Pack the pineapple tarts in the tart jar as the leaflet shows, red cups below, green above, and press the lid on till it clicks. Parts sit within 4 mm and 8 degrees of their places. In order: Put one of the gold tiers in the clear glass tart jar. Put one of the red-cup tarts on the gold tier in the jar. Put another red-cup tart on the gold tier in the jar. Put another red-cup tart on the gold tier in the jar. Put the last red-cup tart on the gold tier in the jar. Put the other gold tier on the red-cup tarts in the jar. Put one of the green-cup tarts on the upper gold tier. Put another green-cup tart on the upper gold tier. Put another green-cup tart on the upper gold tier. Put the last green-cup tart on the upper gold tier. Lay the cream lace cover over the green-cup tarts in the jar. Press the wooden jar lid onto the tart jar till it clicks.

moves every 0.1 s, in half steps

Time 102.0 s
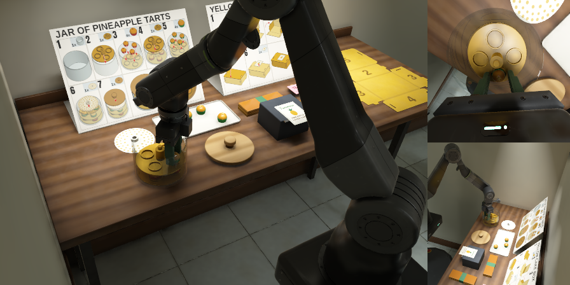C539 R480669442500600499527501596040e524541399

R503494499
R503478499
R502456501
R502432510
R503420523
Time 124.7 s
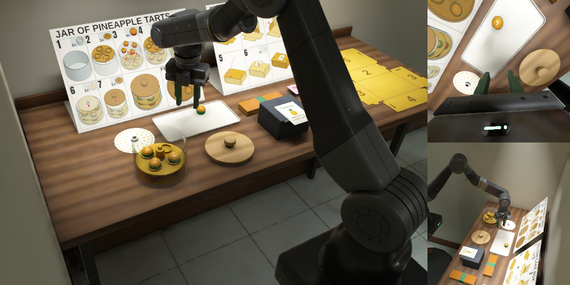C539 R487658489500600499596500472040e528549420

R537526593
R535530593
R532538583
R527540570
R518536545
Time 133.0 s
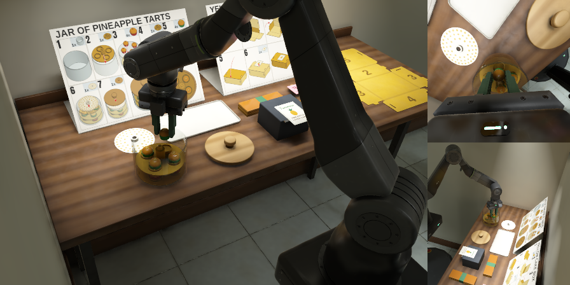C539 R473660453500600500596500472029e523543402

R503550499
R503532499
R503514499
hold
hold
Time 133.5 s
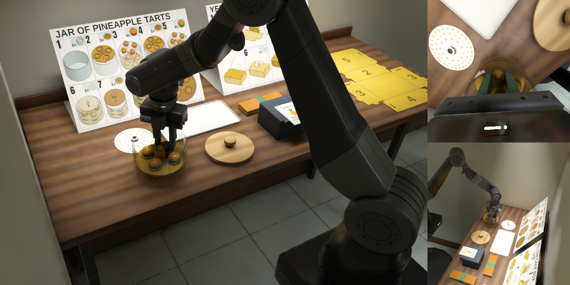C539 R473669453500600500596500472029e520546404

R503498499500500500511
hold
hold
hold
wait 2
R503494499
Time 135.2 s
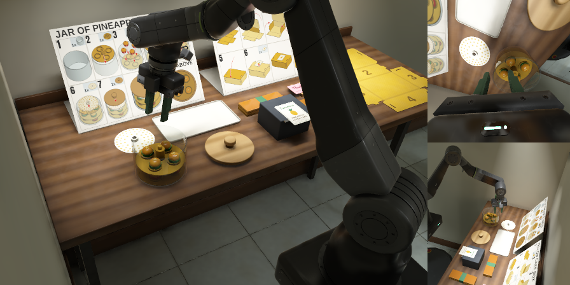C539 R467649460484598490581507442040e528542406

R474506530487530514500
R474510530487530514500
R475516529488532512500
R476518527490532513500
R477522525489532515500
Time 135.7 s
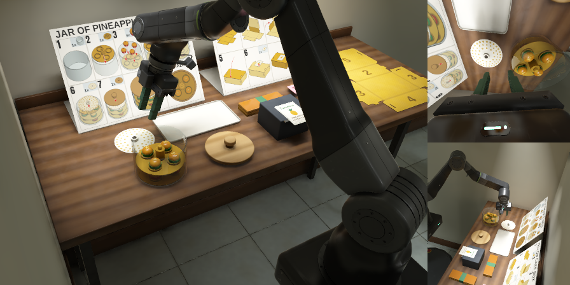C539 R459654468469594486560508420040e526547414

R479526524487530514500
R483530521487530514500
R483530519489532515500
R487532516489532515500
R487534514488530512500
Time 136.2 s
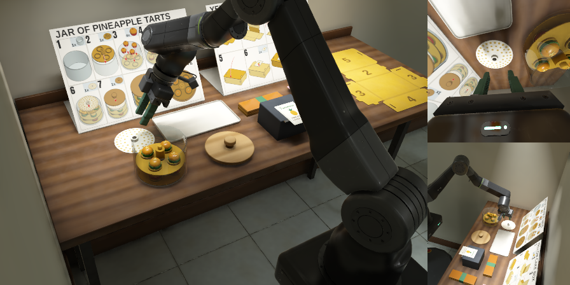C539 R454662474453587487533504406040e524553420

R490536513488528512500
R494534508491526511500
R498528504494516508500
R500522500498506504500
R500514500
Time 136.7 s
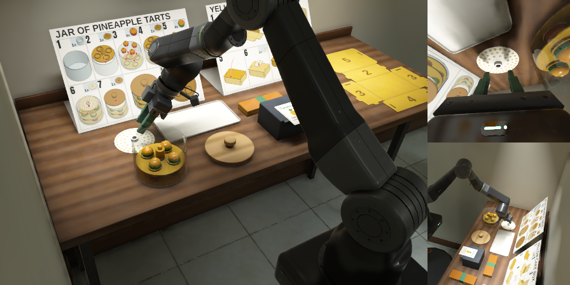C539 R453671476445583489518500402040e523557425

hold
hold
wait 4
R494510498
R486522496500502500500
R481532494
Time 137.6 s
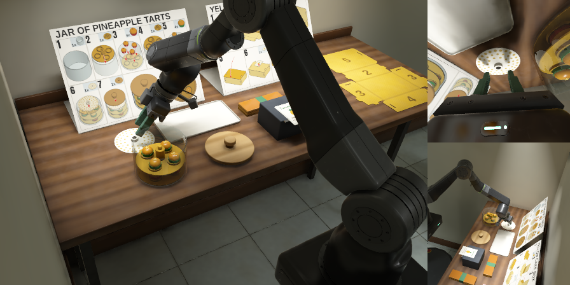C539 R451673476445583490518500402040e521559425

R479532493
R484526496
R490516498
R496506498
hold
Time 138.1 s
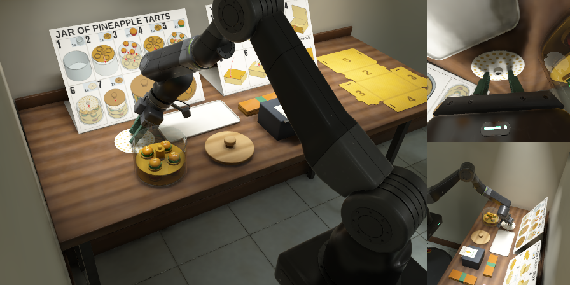C539 R447680475445583490518500402040e517564426

hold
R503498499500500500479
hold
hold
hold
hold
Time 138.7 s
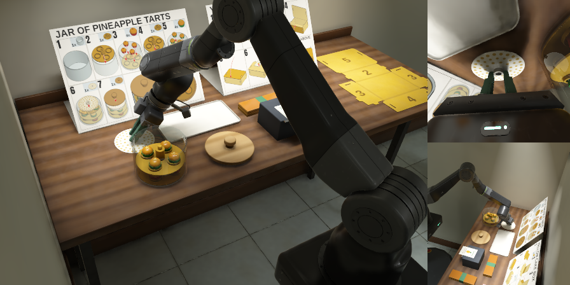C539 R447680475445583490518500402021e517564426

hold
R503494499
R503474499
R503450499
R503422499
R503402497
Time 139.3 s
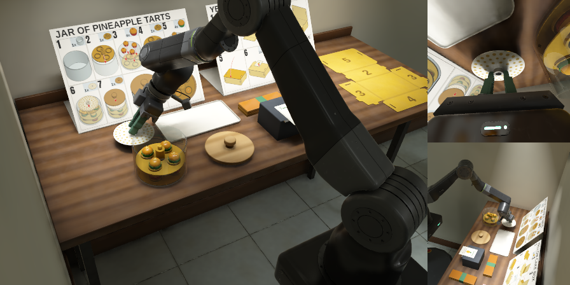C539 R447670475445583490518500402021e520558423

R510398487500504500500
R521408472500508500500
R539430449500514500500
R554452429500520500500
R561472417500522500500
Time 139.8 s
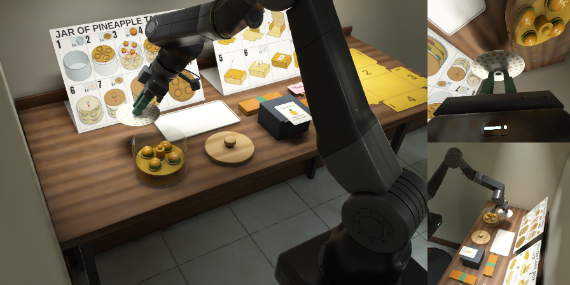C539 R454649465445583496507500400021e532541409

R561488417500520500500
R559504423500520500500
R553514431500518500500
R537520453498512499500
R520522474
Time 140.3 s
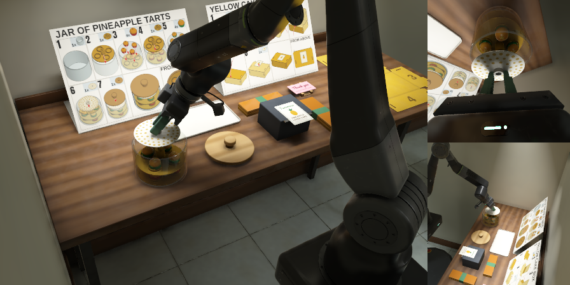C539 R468650446444583505490500400021e541531396

R508514490
R503504497
hold
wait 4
R503516499
R503532499
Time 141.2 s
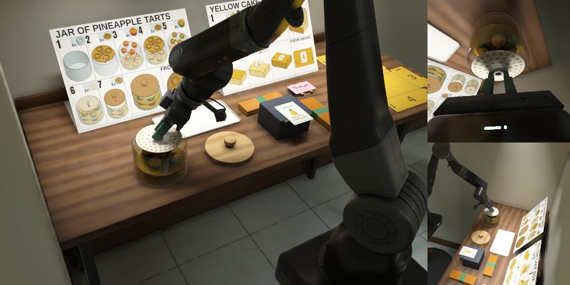C539 R469653445445583505490499400021e540532396

R500532500
R500524500502500501500
R503518499
R503516497
R503508499
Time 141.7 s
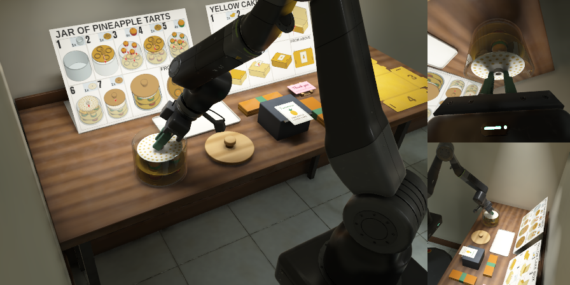C539 R469660445445583506490500400021e536535400

hold
hold
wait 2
R503498499500500500533
hold
hold
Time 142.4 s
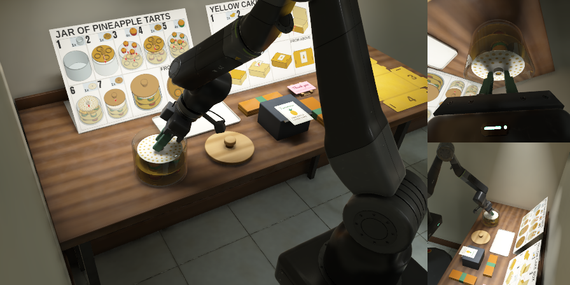C539 R469661445445583505490500400035e536535400

hold
hold
hold
R503486499
R503466499
R521454507500504500500
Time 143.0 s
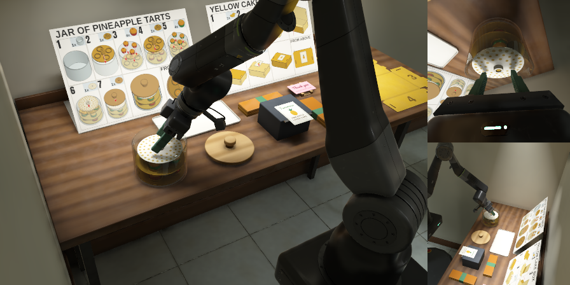C539 R469658445445583506490500400054e538533398

R553456518500510500500
R583470530499516497500
R597490537499520497500
R603508539499522497500
R605518540499524497500
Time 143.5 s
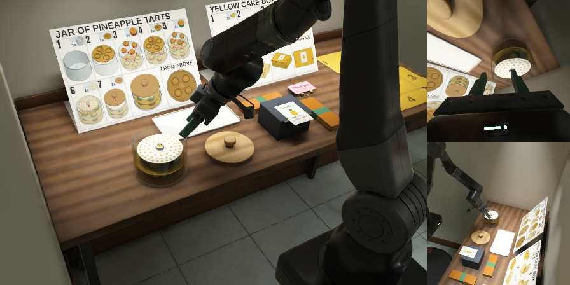C539 R490652453447584513476499403054e551528397

R603524539501524498500
R599532537501522498500
R594538535500522496500
R588542533500520496500
R567538526501516498500
